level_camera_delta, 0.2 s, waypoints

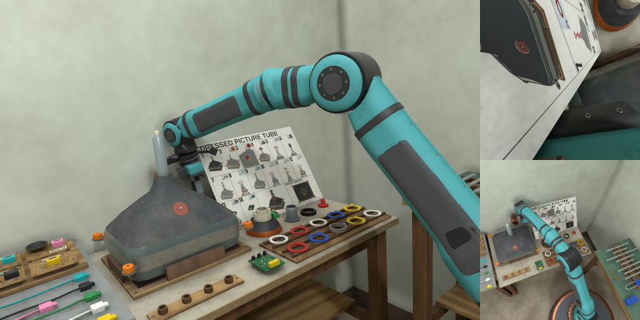R -165 337 1127, 15 99 7, 43 0 -90, 22. Camera 433, -2 20 98, 99 10 0

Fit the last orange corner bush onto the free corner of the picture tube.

R500509500500500500492
